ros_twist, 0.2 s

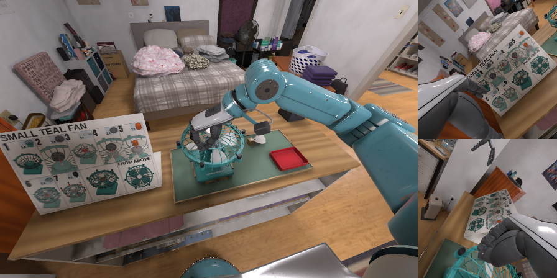R 423 -74 244, 2 8 -100, 32 95 8, 0, tips 15 42 124, 23 52 125, 6 52 125. L 300 426 317, 0 0 -100, -100 0 0, 96, tips 15 12 123, 21 -106 124, 4 -106 125. Base. Head -14 46. Camera 160 -20 549, 68 -17 -72, -25 -97 0

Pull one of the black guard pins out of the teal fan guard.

right_twist: {linear: {x: -0.037, y: 0.019, z: 0.034}, angular: {x: 0.00, y: 0.00, z: 0.00}}
right_gripper: {position: 0.012}
right_thumb: {thumb_x: 0.000, thumb_y: -0.059, thumb_z: 0.002}
right_index: {index_x: 0.007, index_y: 0.049, index_z: 0.002}
right_middle: {middle_x: 0.001, middle_y: 0.051, middle_z: 0.002}
left_twist: {linear: {x: 0.000, y: 0.000, z: 0.000}, angular: {x: 0.00, y: 0.00, z: 0.00}}
left_gripper: {position: 0.096}
left_thumb: {thumb_x: 0.000, thumb_y: 0.000, thumb_z: 0.000}
left_index: {index_x: 0.000, index_y: 0.000, index_z: 0.000}
left_middle: {middle_x: 0.000, middle_y: 0.000, middle_z: 0.000}
cmd_vel: {linear: {x: 0.000, y: 0.000}, angular: {z: 0.00}}
head: {pan: 0.00, tilt: 0.00}
